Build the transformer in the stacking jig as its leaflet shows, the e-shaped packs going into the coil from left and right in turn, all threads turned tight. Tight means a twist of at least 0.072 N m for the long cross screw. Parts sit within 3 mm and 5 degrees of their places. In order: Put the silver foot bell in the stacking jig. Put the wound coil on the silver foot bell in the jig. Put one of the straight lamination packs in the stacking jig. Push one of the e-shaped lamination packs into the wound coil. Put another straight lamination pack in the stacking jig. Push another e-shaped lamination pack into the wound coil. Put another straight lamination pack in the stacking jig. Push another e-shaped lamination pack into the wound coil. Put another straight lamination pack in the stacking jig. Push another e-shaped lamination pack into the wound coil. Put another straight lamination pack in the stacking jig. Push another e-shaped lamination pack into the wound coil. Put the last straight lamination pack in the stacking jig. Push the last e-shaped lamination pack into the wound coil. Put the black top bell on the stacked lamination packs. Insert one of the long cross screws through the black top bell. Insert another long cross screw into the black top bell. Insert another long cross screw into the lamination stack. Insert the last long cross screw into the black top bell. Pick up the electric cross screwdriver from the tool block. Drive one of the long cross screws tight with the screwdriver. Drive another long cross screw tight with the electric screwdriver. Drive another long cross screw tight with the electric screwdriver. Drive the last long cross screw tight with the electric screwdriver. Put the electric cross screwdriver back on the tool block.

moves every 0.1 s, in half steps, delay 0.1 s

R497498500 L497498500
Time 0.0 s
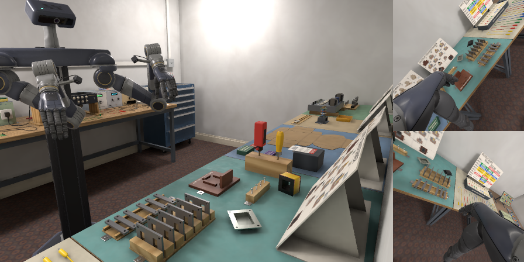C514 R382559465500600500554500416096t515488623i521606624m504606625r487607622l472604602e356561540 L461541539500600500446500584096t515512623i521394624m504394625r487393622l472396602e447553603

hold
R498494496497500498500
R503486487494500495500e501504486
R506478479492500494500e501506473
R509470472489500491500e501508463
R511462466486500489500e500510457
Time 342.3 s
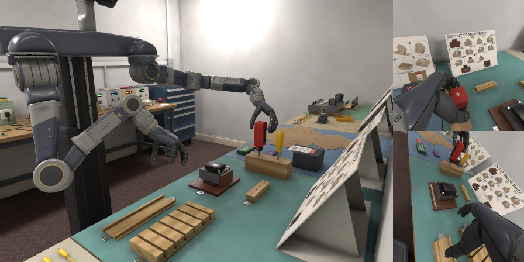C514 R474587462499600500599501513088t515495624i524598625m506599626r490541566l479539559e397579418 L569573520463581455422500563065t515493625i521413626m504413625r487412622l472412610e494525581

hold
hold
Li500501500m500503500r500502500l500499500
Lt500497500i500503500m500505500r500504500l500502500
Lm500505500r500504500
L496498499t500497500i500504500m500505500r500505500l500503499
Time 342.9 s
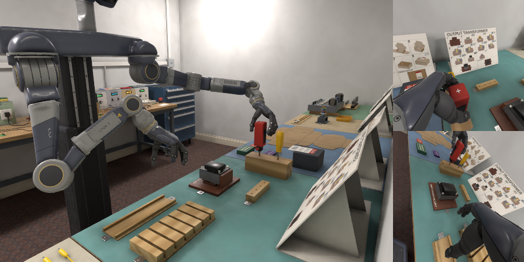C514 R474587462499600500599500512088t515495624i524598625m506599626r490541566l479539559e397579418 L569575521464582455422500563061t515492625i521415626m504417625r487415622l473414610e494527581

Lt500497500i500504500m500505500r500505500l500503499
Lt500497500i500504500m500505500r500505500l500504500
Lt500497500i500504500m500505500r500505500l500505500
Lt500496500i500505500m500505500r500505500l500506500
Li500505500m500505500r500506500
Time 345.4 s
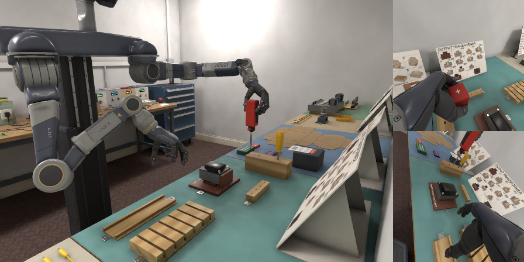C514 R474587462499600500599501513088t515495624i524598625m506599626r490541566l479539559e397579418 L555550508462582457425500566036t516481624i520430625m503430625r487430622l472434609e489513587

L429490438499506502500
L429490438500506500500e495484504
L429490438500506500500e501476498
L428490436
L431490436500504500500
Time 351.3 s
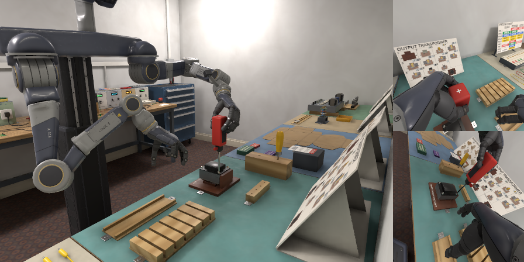C514 R474587462500600500599500512088t515495624i524598625m506599626r490541566l479539559e397579417 L520560475458581459430500572036t518481624i521430625m505430625r488432621l472434609e491508585

hold
hold
L496510502
hold
hold
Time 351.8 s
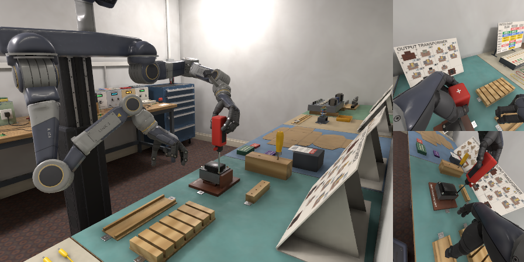C514 R474587462500600500599500512088t515495624i524598625m506599626r490541566l479539559e397579417 L520560475458581459430500572036t518481624i521430625m504431625r488432621l472434609e491509585

L494510501
hold
hold
hold
hold
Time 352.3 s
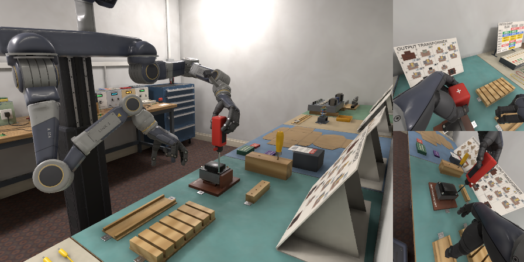C514 R474587462499600500599500512088t515495624i524598625m506599626r490541566l479539559e397579417 L520560475458581459430500572036t518481624i521430625m504431625r488432621l472434609e491509585

hold
L494510501
L494512501
hold
Lt497465489
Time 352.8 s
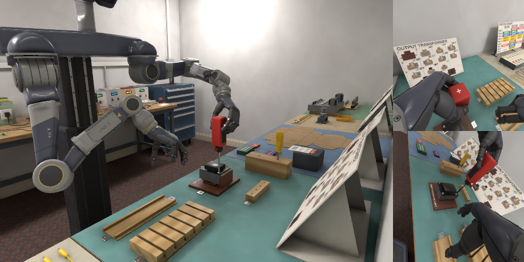C514 R474587462500600500599500512088t515495624i524598625m506599626r490541566l479539559e397579417 L520560475458581459430500571036t518481624i521430625m504431625r488432621l472434609e491509585

hold
hold
hold
hold
hold
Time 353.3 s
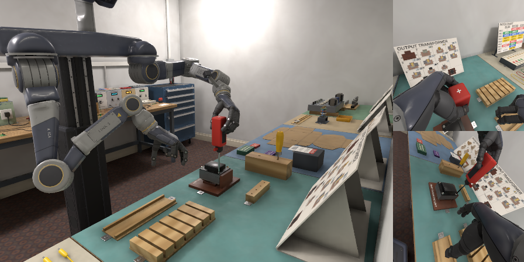C514 R474587462499600500599500512088t515495624i524598625m506599626r490541566l479539559e397579417 L520560475459581459430500571036t519481625i521430625m504431625r488433621l472434609e491509585

L496512502
Lt494465488
hold
hold
Lt491464488m500507498r500502500
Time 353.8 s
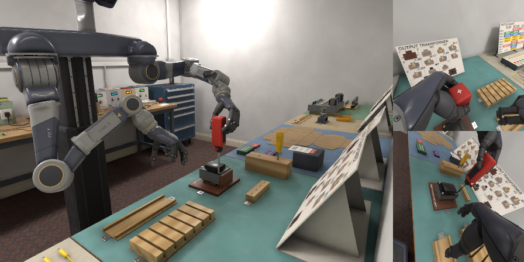C514 R474587462500600500599500513088t515495624i524598625m506599626r490541566l479539559e397579417 L520560475459581458429501570035t522482625i520430625m504433624r488435621l472434609e491508585

hold
Lt490464488r500502500
hold
Lt489464488r500503500
Le500536500
Le497568500
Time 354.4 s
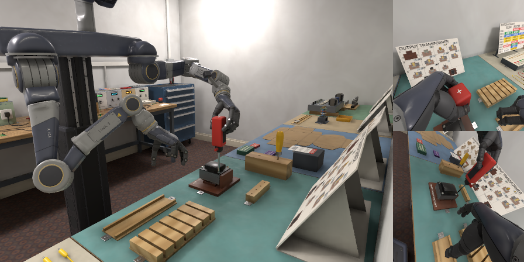C514 R474587462500600500599500512088t515495624i524598625m506599626r490541566l479539559e397579417 L520560475460581458429501570035t521482625i520430625m504433624r487435621l472434609e491508586

Lt488464487i501519495r501504499e494584498
Le493592489
Le491592485
Lt487464487e491592475
Le489588471
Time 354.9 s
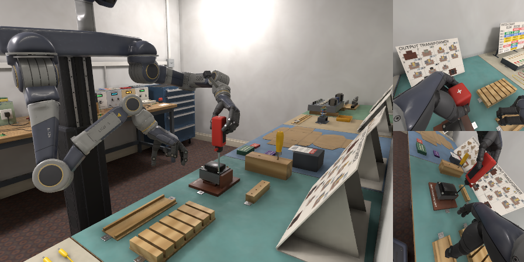C514 R474587462499600500599500513088t515495624i524598625m506599626r490541566l479539559e397579417 L520560475460581458429501570035t521482625i521430625m504433624r488436621l472434609e488528585

Lt486464487e489586466
Le489582459
Le488580453
Le488574450
Lt485464487m501506499e487570445
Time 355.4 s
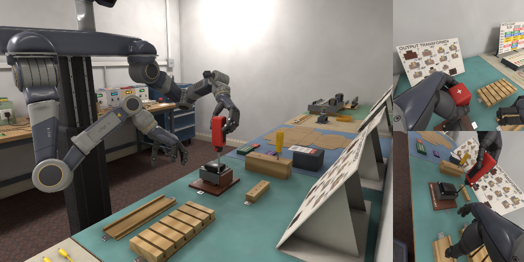C514 R474587462499600500599500512088t515495624i524598625m506599626r490541566l479539559e397579417 L520560475460581458428501570035t520482625i521430625m504433624r488436621l472434609e484554573

Le489562443
L493506499
L493500499
L494498501
L494498501502506501500
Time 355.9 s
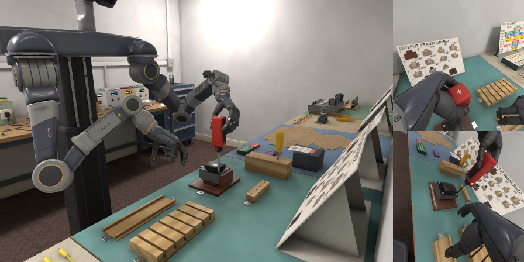C514 R474587461499600501599501512088t515495624i524598625m506599626r490541566l479539559e397579417 L520560475459582459428500570036t519482625i521430625m504432624r488435622l472434609e483562567

L493496502500496500500
L493496502500484500500
L493496502502476501500i500518495m501507498r500506498
L494494501502476501500
L497494500500480500500
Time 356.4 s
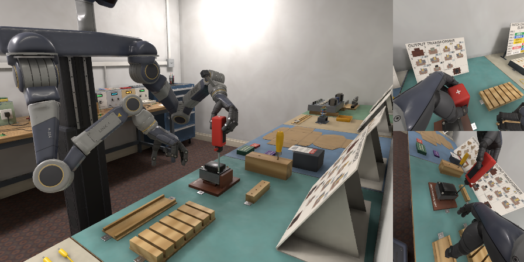C514 R474587462499600500599500512088t515495624i524598625m506599626r490541566l479539559e397579417 L520560475465582454420499560036t515481624i521430625m504430625r487432622l472434609e480564567

L499494502498484499500t494466488m501510497r501510496
L499494502498486499500
L497492500500488497500t498465489i500516496
L498492499500492497500
L498492499500494497500t501465489m500509497r501510496
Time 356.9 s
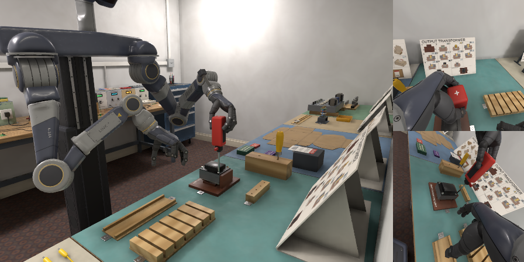C514 R474587462499600500599501513088t515495624i524598625m506599626r490541566l479539559e397579417 L520559475472581449411498545036t509482624i521432625m505430625r487429623l472434609e477566566

Lt504465490i499514496
hold
Lt506464490r500509497
hold
Lt507464490
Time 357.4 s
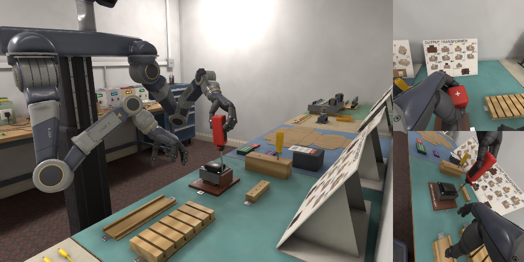C514 R474587462499600500599501512088t515495624i524598625m506599626r490541566l479539559e397579417 L520558475474582448410499543036t509482624i521432625m505430625r487429622l472434609e477566566

hold
hold
L494498501t505465489i500516495
hold
hold
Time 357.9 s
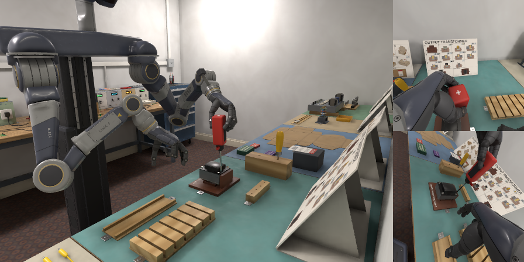C514 R474587462499600500599501512088t515495624i524598625m506599626r490541566l479539559e397579417 L520559475474581448410499543036t512482624i521431626m505430625r487430621l472434609e477566566

Lt505465489m500510497
hold
L497490500
L496476502
L494468511500506500500
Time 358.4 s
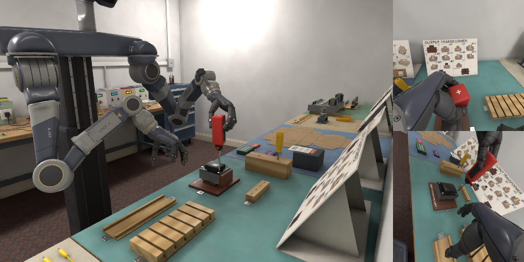C514 R474587462499600500599501512088t515495624i524598625m506599626r490541566l479539559e397579417 L520558475474582448410499543036t514481624i521430625m504430625r487430621l472434609e477566566

L489474530500514500500t505465489i499518495
L487486546500518500500
L487492553500520500500
L487494553500522500500
L485496552501522498500
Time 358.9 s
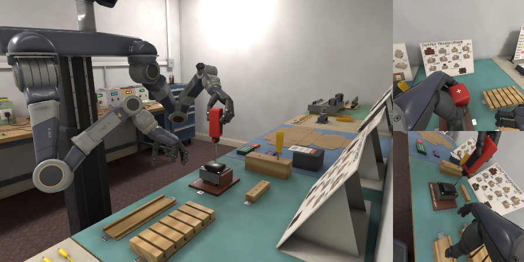C514 R474587462499600500599501513088t515495624i524598625m506599626r490541566l479539559e397579417 L518553484468581451416499554036t517481624i520430626m504431625r487432621l472434609e476563570

L485494552501522498500e481492521
L484494553500522500500e484490521
L484498546500520500500e486494515
L488506531500514500500e488500506
L493510515500508500500e492504501
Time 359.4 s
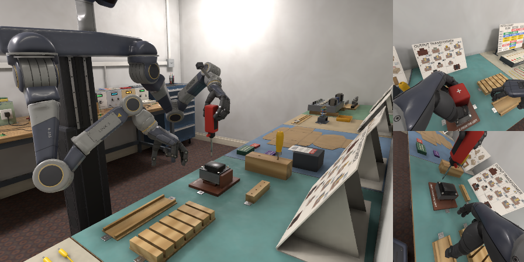C514 R474587462499600500599501512088t515495624i524598625m506599626r490541566l479539559e397579417 L514553498460582459428500570036t517481624i520430626m504431625r487432621l472434609e470562574

L496506505
hold
L497496500
hold
hold
L498500496
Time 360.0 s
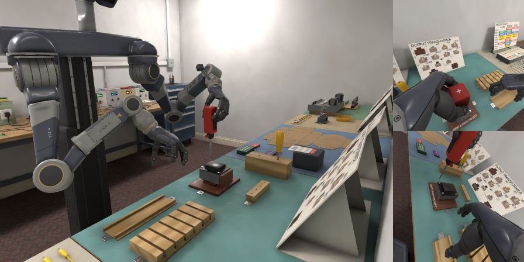C514 R474587462499600500599500512088t515495624i524598625m506599626r490541566l479539559e397579417 L513555500458582460431500572036t517481624i520430626m504431625r487432621l472434609e469563575

L501502493
L501504493
L498504493
L498504493
L498502493t501465489m500510496
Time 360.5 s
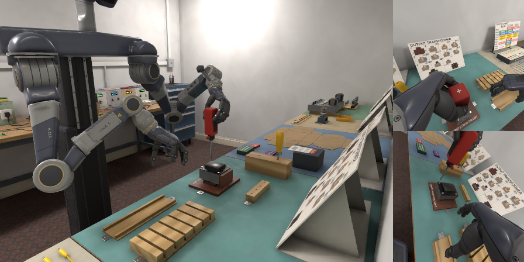C514 R474587462499600500599501512088t515495624i524598625m506599626r490541566l479539559e397579417 L514556498458582460431500572036t517481624i520430626m504431625r487432621l472434609e469564574

hold
hold
hold
L498498499
L497500498
L497502498
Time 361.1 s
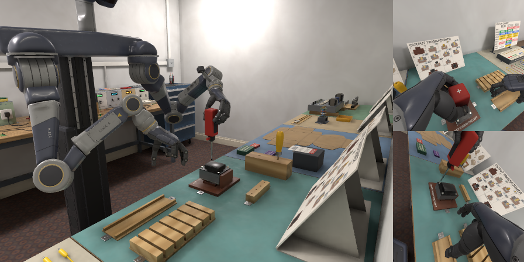C514 R474587462499600500599501512088t515495624i524598625m506599626r490541566l479539559e397579417 L514557498458582460431500572036t517481624i520430626m504431625r487432621l472434609e469564573

L496504499
L497504500
L497504500
L497506500
L497506500
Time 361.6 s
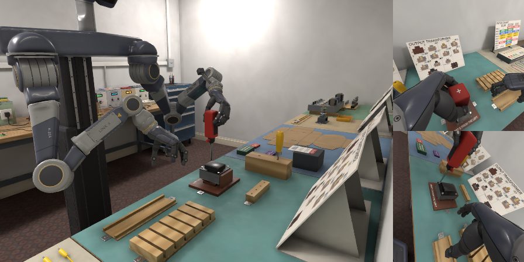C514 R474587462499600500599501512088t515495624i524598625m506599626r490541566l479539559e397579417 L514559498458582460431500572036t517481624i520430626m504431625r487432621l472434609e468565572

L497506500
L497508500
hold
Lt498465489m501509497
hold
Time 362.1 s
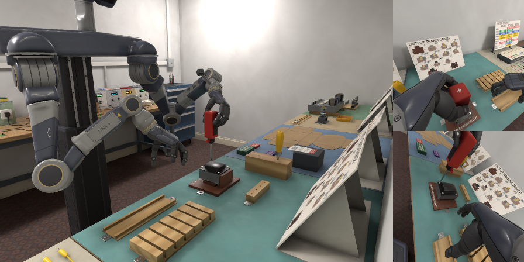C514 R474587462500600501599500512088t515495624i524598625m506599626r490541566l479539559e397579417 L514559497458581460431500572036t519481624i520430626m504431625r487433620l472434609e467566572

hold
hold
L499508502
hold
hold
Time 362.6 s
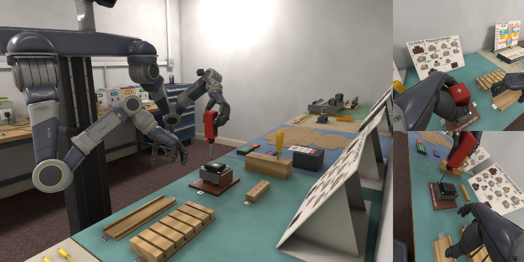C514 R474587462499600501599500512088t515495624i524598625m506599626r490541566l479539559e397579417 L514559498458581460430500572036t519481624i520430626m505431625r487433620l472434609e467566572

L497508500
Lt496465489r500504499
hold
hold
hold
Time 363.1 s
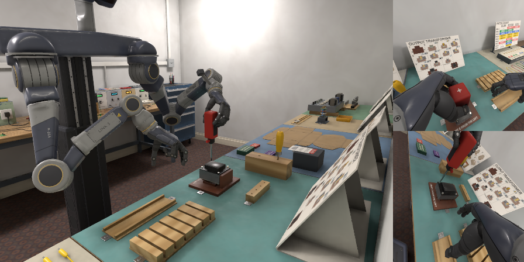C514 R474587461499600501599500512088t515495624i524598625m506599626r490541566l479539559e397579417 L514559497458581460430500572036t518481624i520430626m505431625r487433620l472434609e467566572

hold
L499508502
hold
hold
hold
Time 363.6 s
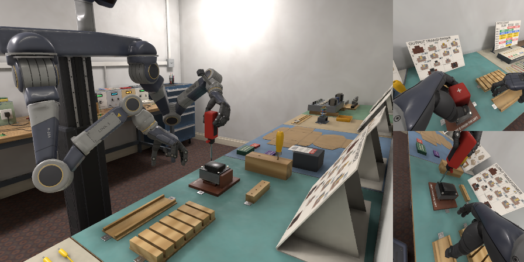C514 R474587461499600501599500512088t515495624i524598625m506599626r490541566l479539559e397579417 L514560497458581460430500572036t518481624i520430626m505431625r487433620l472434609e467566572

L497508500
hold
hold
hold
hold
